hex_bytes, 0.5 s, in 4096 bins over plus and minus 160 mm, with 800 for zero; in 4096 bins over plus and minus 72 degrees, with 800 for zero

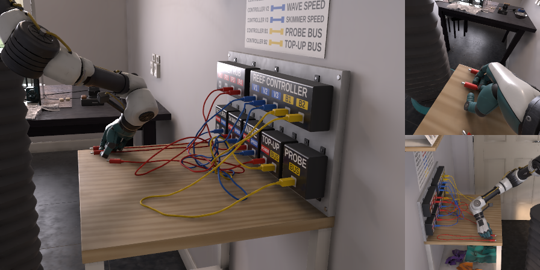R -294 376 1148, -46 87 -16, -32 0 95, 12, tips 18 27 106, 18 65 108, 6 44 74, -10 40 66, -21 39 60. Base. Camera 373, 0 26 97, 100 -1 0

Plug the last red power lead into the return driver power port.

8018017FA800800800F7A8098457FF81778A7FE800800800800800800800800800800800800
